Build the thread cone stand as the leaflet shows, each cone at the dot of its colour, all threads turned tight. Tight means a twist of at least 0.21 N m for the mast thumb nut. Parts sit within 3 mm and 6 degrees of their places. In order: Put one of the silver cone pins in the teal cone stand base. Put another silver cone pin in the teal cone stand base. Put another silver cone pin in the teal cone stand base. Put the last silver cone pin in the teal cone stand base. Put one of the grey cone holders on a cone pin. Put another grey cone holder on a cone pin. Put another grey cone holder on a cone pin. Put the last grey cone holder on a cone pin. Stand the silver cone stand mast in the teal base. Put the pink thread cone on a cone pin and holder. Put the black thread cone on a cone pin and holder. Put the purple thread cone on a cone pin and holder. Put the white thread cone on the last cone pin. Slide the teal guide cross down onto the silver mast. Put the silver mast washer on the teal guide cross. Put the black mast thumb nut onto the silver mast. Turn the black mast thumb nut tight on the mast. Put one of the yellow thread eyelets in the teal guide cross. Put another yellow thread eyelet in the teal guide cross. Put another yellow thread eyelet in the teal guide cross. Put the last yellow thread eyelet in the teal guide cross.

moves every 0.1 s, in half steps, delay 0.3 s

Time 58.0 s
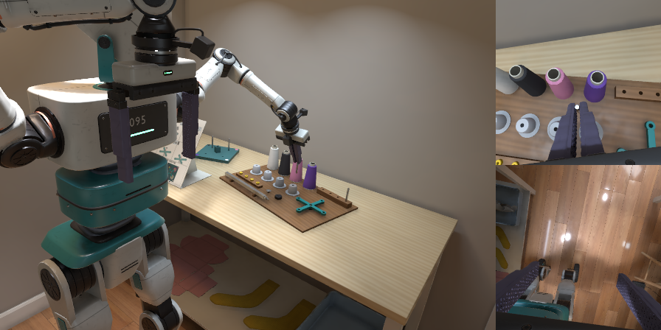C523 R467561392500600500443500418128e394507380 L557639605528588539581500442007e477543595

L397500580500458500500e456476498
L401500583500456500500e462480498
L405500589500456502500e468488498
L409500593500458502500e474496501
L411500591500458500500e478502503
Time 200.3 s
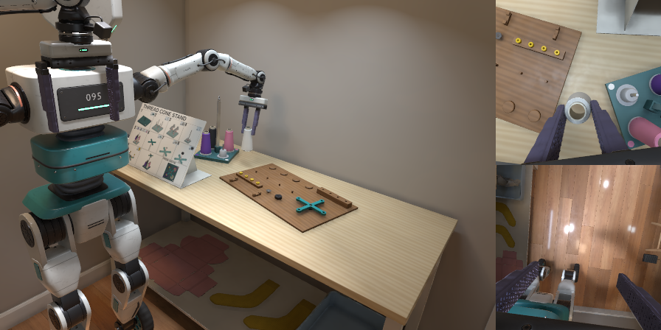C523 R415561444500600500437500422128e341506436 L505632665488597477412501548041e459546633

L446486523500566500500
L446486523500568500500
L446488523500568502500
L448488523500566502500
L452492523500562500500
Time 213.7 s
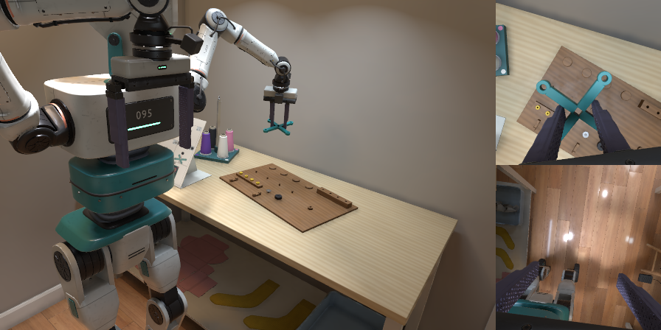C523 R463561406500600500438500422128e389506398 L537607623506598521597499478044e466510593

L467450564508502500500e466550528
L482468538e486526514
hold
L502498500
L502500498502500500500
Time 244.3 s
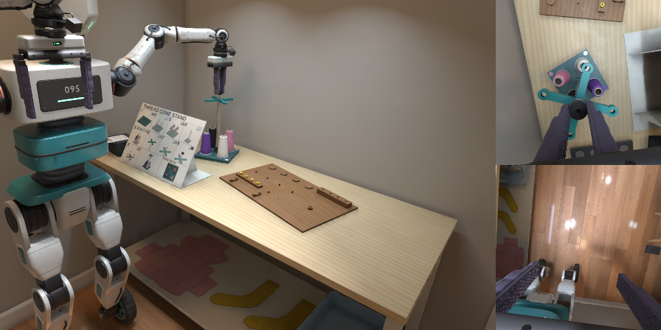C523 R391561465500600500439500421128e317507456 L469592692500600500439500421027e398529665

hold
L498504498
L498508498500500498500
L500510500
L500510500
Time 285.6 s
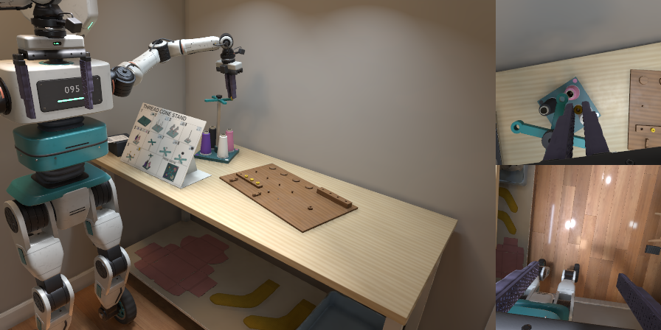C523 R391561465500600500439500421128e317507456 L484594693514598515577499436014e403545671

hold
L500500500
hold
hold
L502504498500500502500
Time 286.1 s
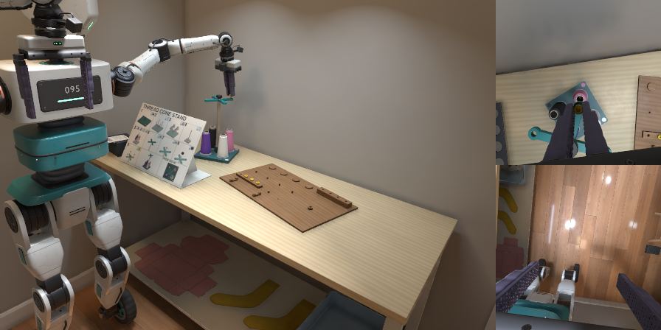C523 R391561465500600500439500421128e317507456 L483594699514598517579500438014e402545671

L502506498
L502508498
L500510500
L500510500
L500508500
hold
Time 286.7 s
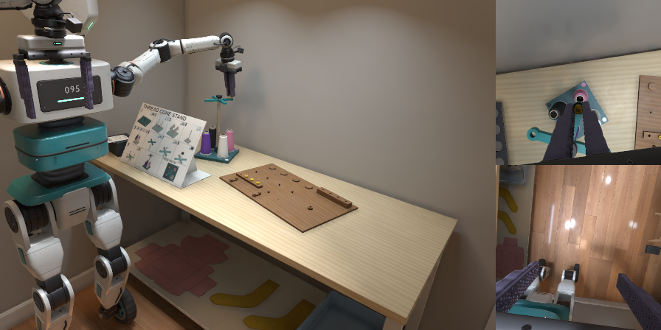C523 R391561465500600500439500421128e317507456 L483596699513598517579500438014e403545671

L500502500
hold
hold
L500500500498500500513
hold
hold
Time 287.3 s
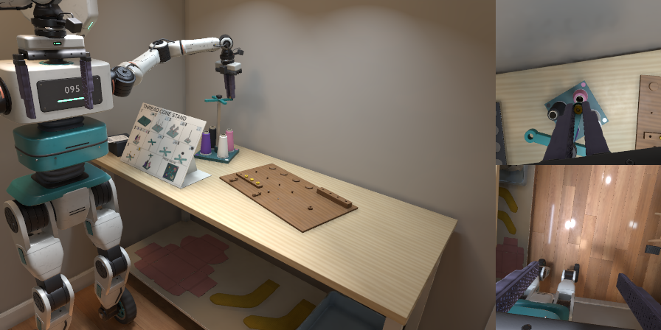C523 R391561465500600500439500421128e317507456 L483597699513598517579500438014e403545671

hold
hold
hold
L502474492500504500500
L502454476500510500500
L504466438500528500500
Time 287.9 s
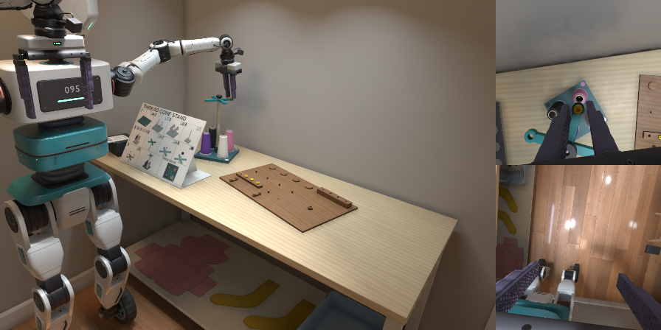C523 R391561465500600500439500421128e317507456 L483597699513598516579500438027e403545671

L509488398500548500500
L513506380500560500500e490514508
L517522376498562500500
L523548386498548500500
L527572398498534500500
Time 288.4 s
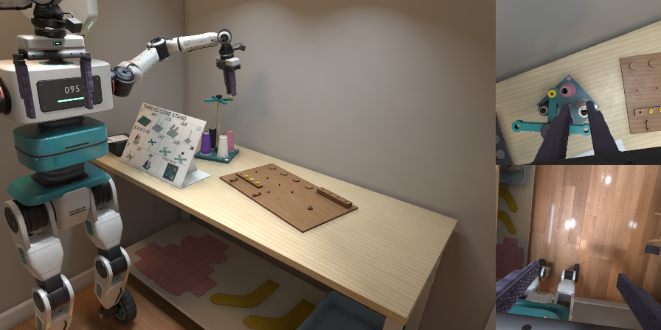C523 R391561465500600500439500421128e317507456 L485591682517598512559500419027e401543671

L531588412498526500500
L531598424498524500500
L530602428498522500500
L532600428500522500500
L533600428500522500500
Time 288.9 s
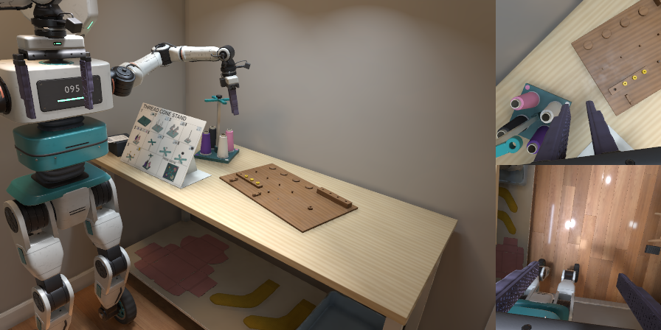C523 R391561465500600500439500421128e317506456 L492609654520598505524500403027e405549671

L530600430500522498500
L530600430500522498500
L530600430498522498500
L530594434498520500500
L528586440500518498500
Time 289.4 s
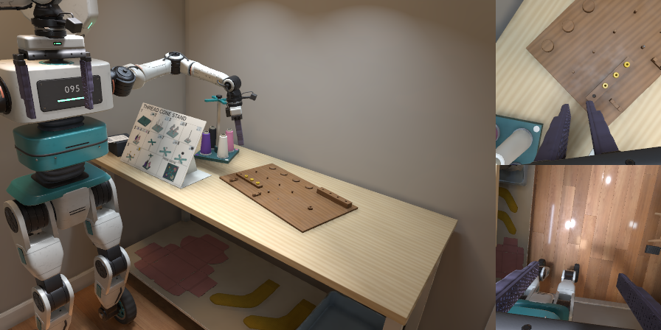C523 R391561465500600500439500421128e317506455 L500637634520598501503500400027e419556666

L518570458500514498500
L510550478500508498500
L504526492
hold
hold
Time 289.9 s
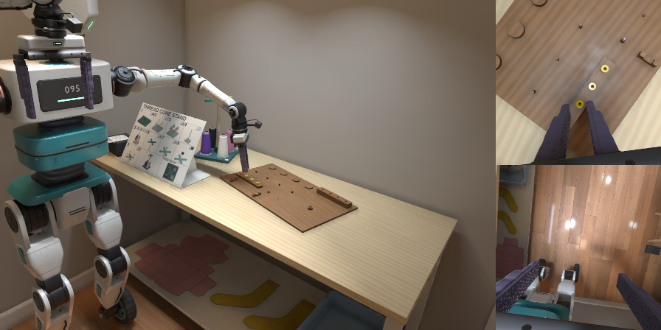C523 R391561465500600500439500421128e317506455 L507661618520598497486499401027e433568658

hold
hold
L502504502
L504508502
L502510500
L502510500
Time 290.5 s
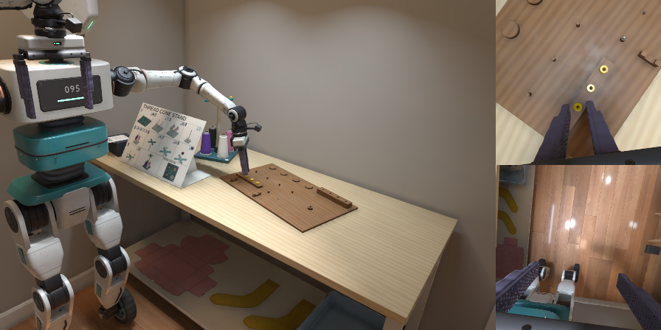C523 R391561465500600500439500421128e317506455 L507663618520598497486500401027e434570657

L502510502
L500510502
L500510500
L500510498
hold
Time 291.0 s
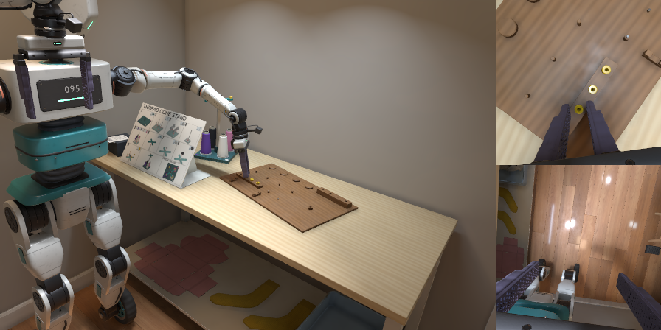C523 R391561465500600500439500421128e317506456 L508666618520598497486500401027e434571656

L500504500500500500473
hold
hold
hold
hold
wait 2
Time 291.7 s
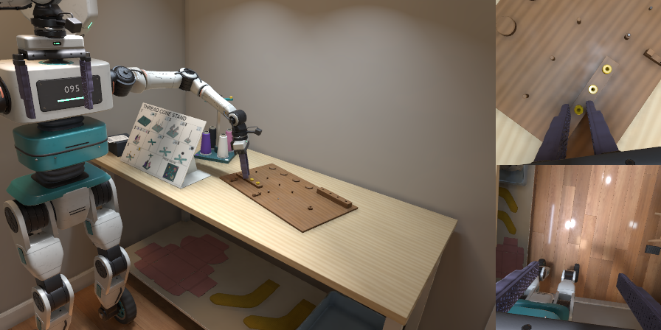C523 R391561465500600500439500421128e317506456 L508667618521598497486500401027e435571656

hold
L500476500
L500448506500498500500
L498426532500486500500
L494416558500472502500
L493412574500464502500
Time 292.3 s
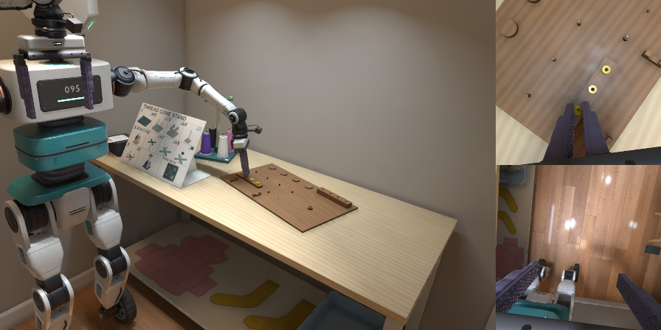C523 R391561465500600500439500421128e317506455 L508663618521598497486500401014e434570656

L493412582500462500500e462472528
L493412586500462500500
L493412586500462502500
L491412586502462502500
L493412584502462500500
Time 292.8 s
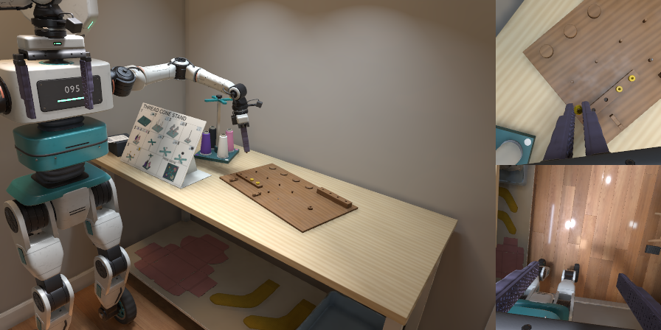C523 R391561465500600500439500421128e317506456 L506639637521598503515499401014e425561663

L493412584500462500500
L491412586500460500500
L491414584502460500500
L487416584502460500500
L473424584502458502500
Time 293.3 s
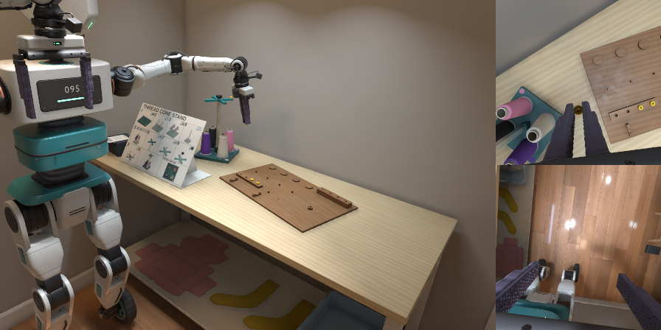C523 R391561465500600500439500421128e317506456 L504614661518598510551499414014e419557667

L459434584502454502500
L449452574502448500500
L442470560502440500500e466460510
L434484550502438502500e452446510
L426490545502438502500e446450510
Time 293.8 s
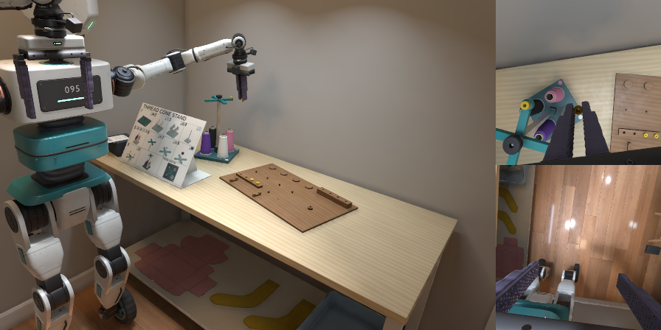C523 R391561465500600500439500421128e317506456 L497593684512598516582499443014e419555666

L418496545500438500500e440456510
L414500543500436500500
L416500541500436500500e448470504
L422502539500442500500e456472502
L444516528500460502500e470492504
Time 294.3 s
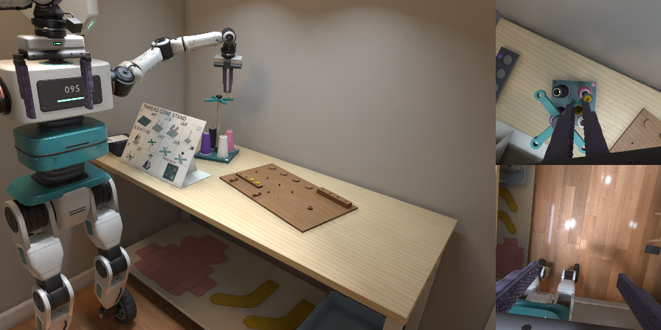C523 R391561465500600500439500421128e317506456 L476590698500598521600500500014e406543669

L472530514498480502500
L492522504500492500500
L498508500
L498500500500500500500
hold
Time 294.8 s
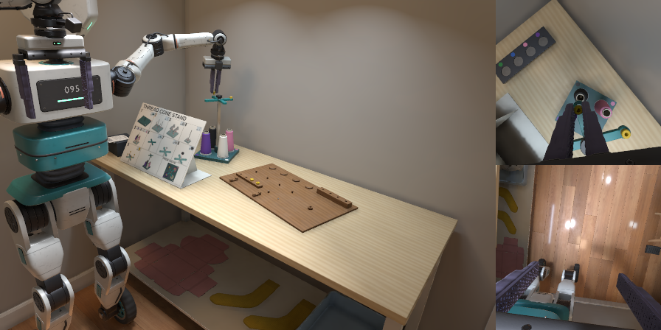C523 R391561465500600500439500421128e317507456 L461594705492598519593501537014e396539670

hold
hold
L502502502
L502506502
L502508502
L500510500
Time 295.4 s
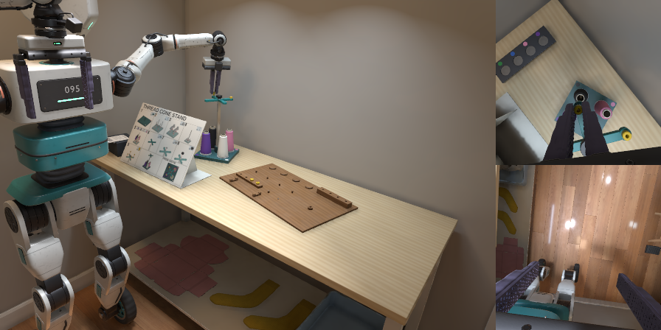C523 R391561465500600500439500421128e317507456 L461594705492598519593500538014e395539671

L498510500
L498508500
hold
L500502500
hold
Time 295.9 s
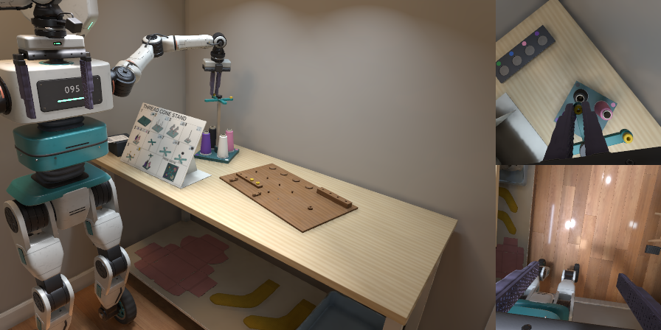C523 R391561465500600500439500421128e317507456 L461596706492598519593500538014e395540671

hold
L500500500500502500514
hold
hold
hold
hold
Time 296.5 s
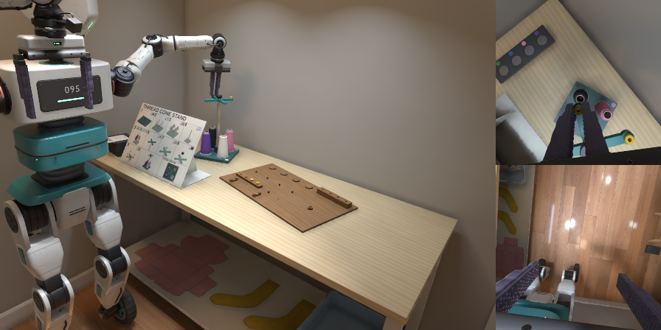C523 R391561465500600500439500421128e317507456 L461597706492598519593500537014e395540671

hold
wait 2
L502476498
L504452490498504500500
L514448460492520500500e504476488
L527456426486538498500e504474488
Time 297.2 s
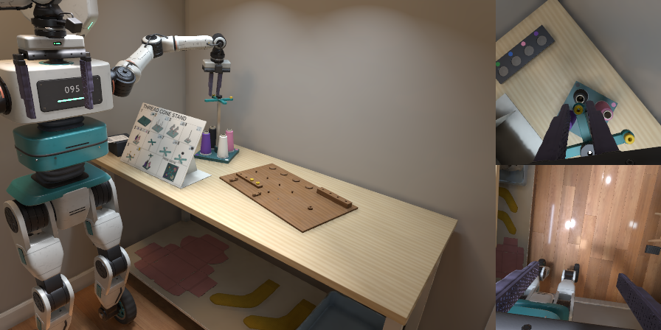C523 R391561465500600500439500421128e317507456 L461597706492598519593500537028e395540671

L533468406480548498500e504476488
L533478400478550498500e508482490
L529484410480544498500e512494494
L522488430484534498500e512496494
L512494462492518498500e506494496
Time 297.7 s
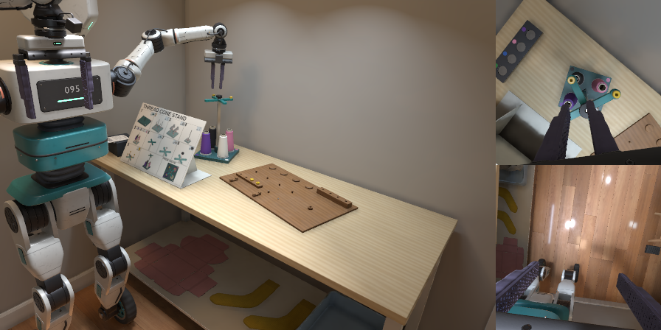C523 R391561465500600500439500421128e317507456 L466585691497599511599502512028e396534668

L504498488496506500500
hold
hold
B502500500
B510500500
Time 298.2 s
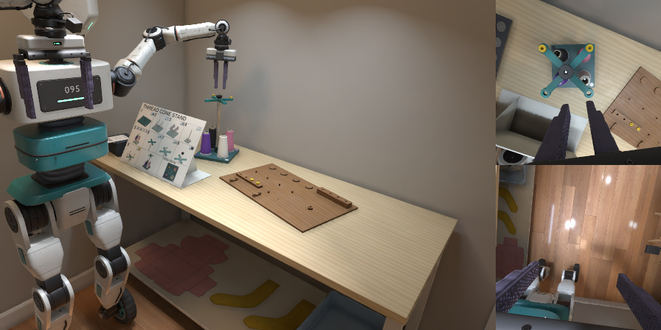C523 R391561465500600500439500421128e317507456 L471582676500600500599500486028e398532667

B524500499
B538500498
L506502496502500500500 B547500498
B546500498
B537500498
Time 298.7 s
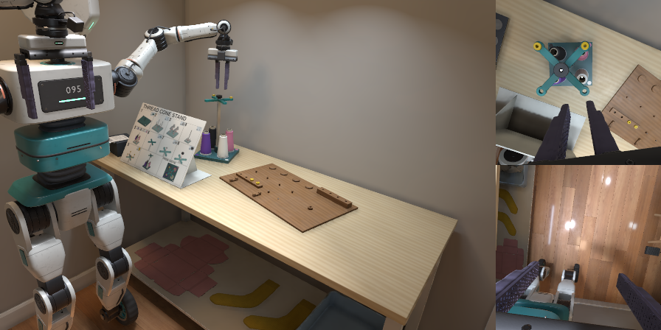C523 R394561462501600500439500421128e321507453 L474582673500600499599500486028e402532664

B523500499
hold
hold
hold
hold
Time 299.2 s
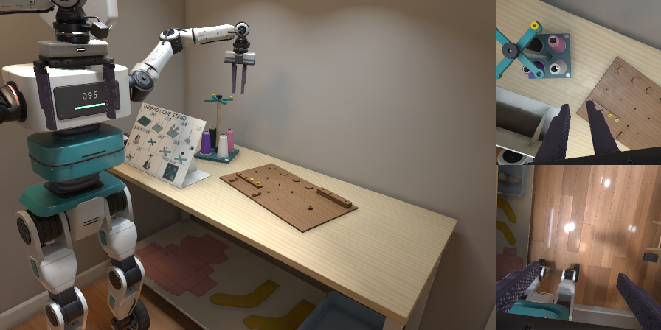C523 R412562447500600500438500421128e338507439 L493583658500600500599500485028e420532650

hold
hold
hold
L506522486
L514546468
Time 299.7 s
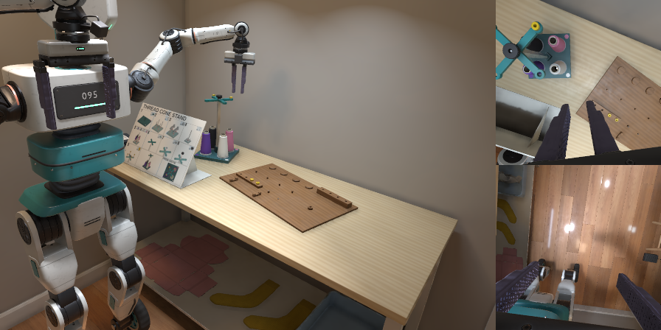C523 R411561448500600500438500421128e337507440 L492582659500600500599500486028e420532650

L522568452
L526584442
L528594436
L530596434
L530598434
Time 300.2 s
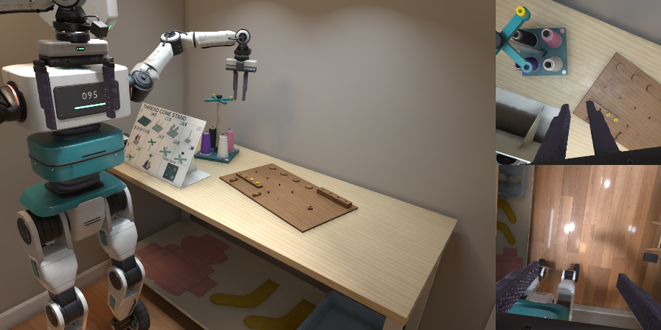C523 R411561448500600500438500421128e337507440 L495592653500600500599500486028e421534651

L530598434
L530598434
L530598432
L530598432
L530596434
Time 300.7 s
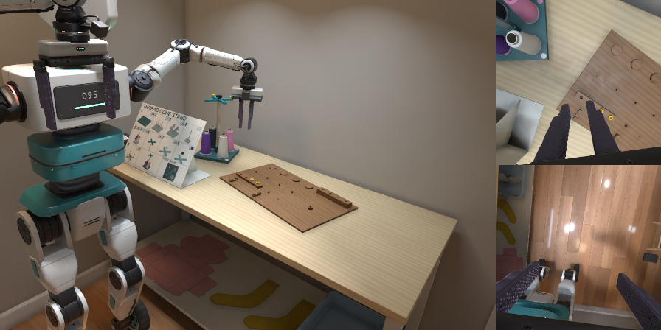C523 R411561448500600500438500421128e337507440 L503619634500600500599500486028e431542651

L530590438
L526582444
L518566462
L508548480
L504526492
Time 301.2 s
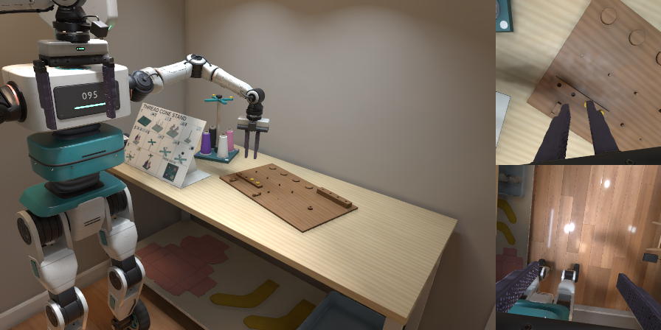C523 R411561448500600500438500421128e337507440 L512646616499600500599501486028e447557646

hold
hold
hold
hold
hold
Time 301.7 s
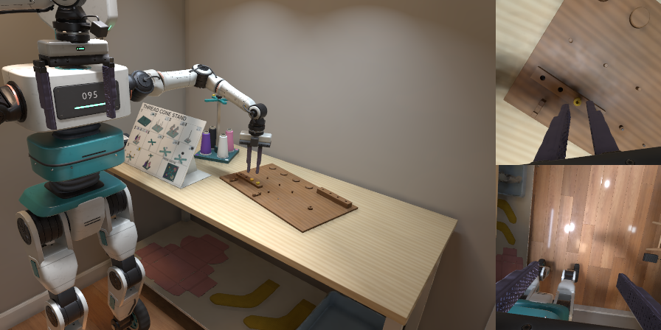C523 R411561448500600500438500421128e337507440 L514657610500600500599500486028e452564643

L498500502
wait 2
L500500500500498500500
hold
L500502500
L500514500
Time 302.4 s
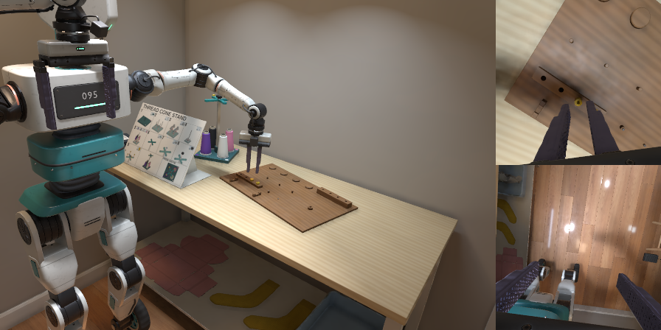C523 R411561448500600500438500421128e337507440 L514657610500600500599500485028e452564643

L500526500
L500528500
L500524500
L500514502
hold
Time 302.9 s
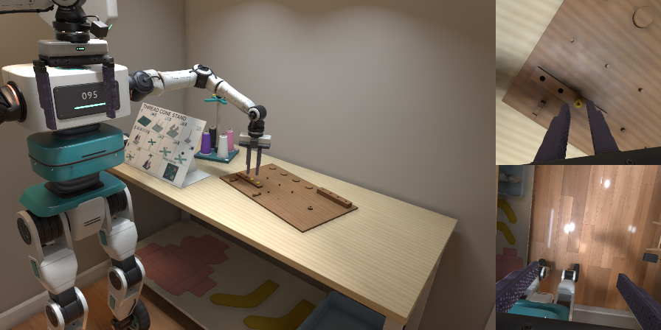C523 R411561448500600500438500421128e337507440 L514660610500600500599500486028e452565642

L500500500
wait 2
L500504498
L500508498
L500510500
L500510500
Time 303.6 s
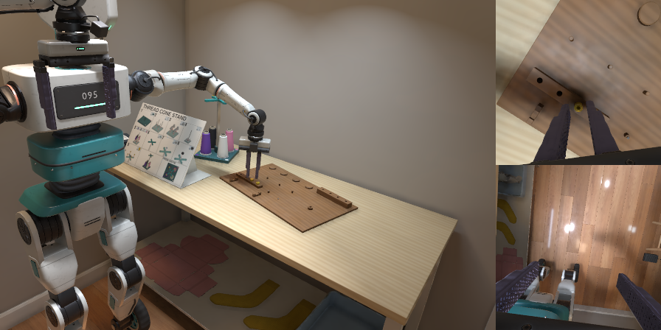C523 R411561448500600500438500421128e337507440 L514664610500600500599500486028e453566642

L500512500
L500510500
L500506500
hold
hold
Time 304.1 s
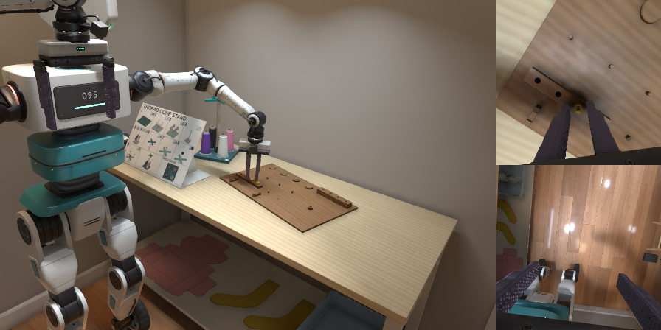C523 R411561448500600500438500421128e337507440 L514666610500600500599500486028e453568641

L500500500500500500473
hold
hold
hold
hold
hold
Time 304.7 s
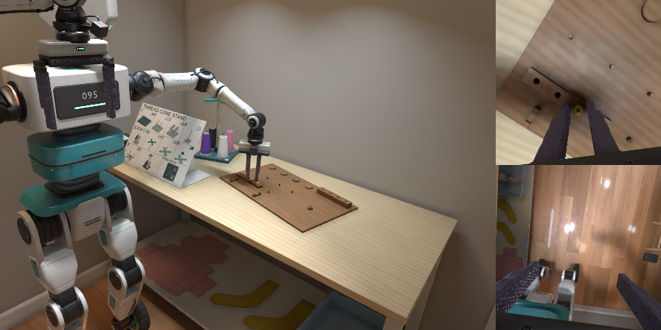C523 R411561448500600500438500421128e337507440 L514667610500600500599500486017e454568641

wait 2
L500474500
L498444504
L492420514
L486406526
L474406546e456440524
L462414564e442436526
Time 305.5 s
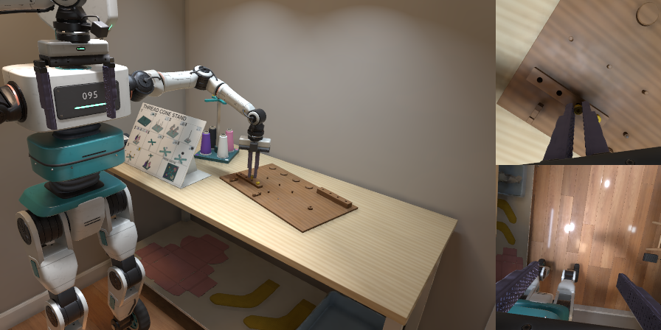C523 R411561448500600500438500421128e337507440 L514661610500600500599500486014e452565642

L456422576
L456426580
L456428580
L454428582
L454426582
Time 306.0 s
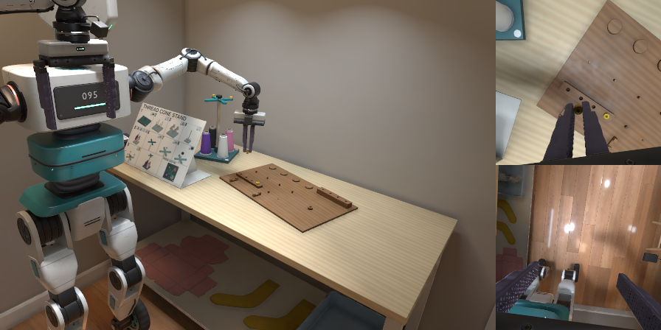C523 R411561448500600500438500421128e337507440 L506637625501600500599499486014e438547649

L454426580
L456426580
L456428582
L456428582
L456428580
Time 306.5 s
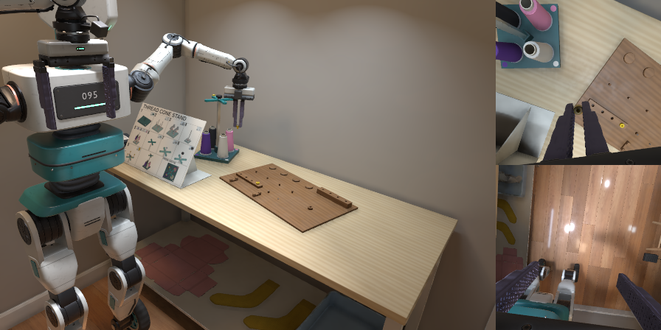C523 R411561448500600500438500421128e337507440 L493616647501600500599499486014e419535652

L458432574
L462442566
L474476546
L488508524
L496514510
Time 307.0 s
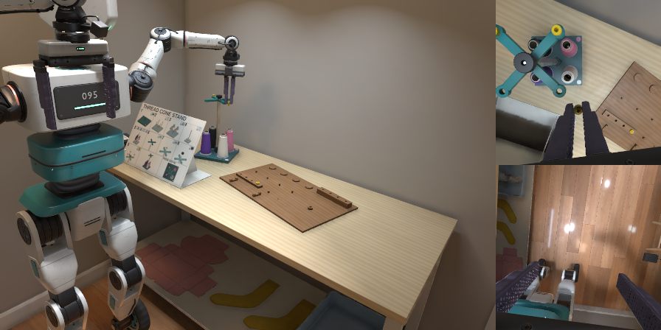C523 R411561448500600500438500421128e337507440 L481596670500600500599500486014e408531651

hold
L500500500
L500500500500502500500
hold
hold
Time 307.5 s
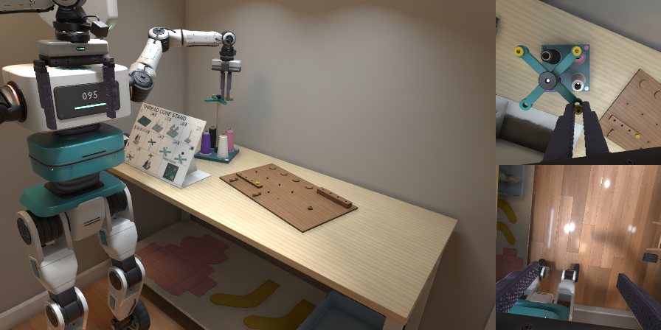C523 R411561448500600500438500421128e337507440 L477594677500600500599500486014e406531652

hold
L500504500
L498508500
L498508500
L500508500
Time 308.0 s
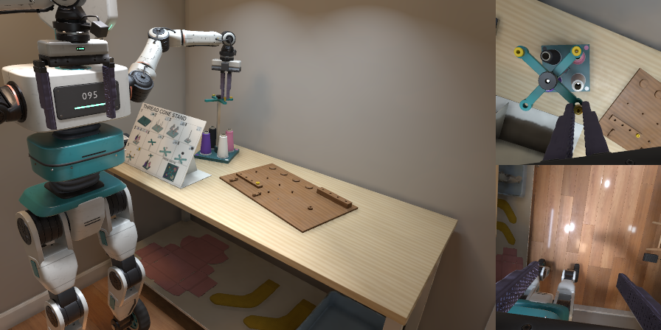C523 R411561448500600500438500421128e337507440 L477594677500600500599500485014e406531652

L500508500
L500510500
L500510500
L500508500
hold
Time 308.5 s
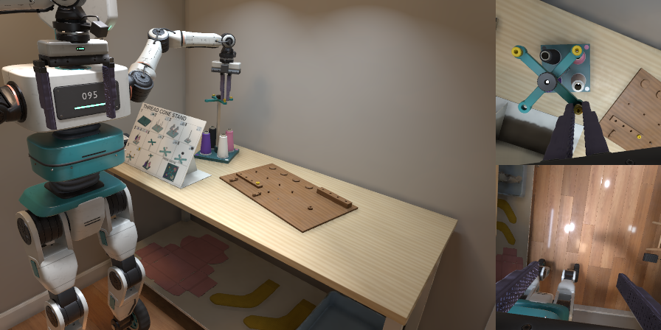C523 R411561448500600500438500421128e337507440 L477596677500600500599500485014e406532652

hold
hold
L500500500500500500513
hold
hold
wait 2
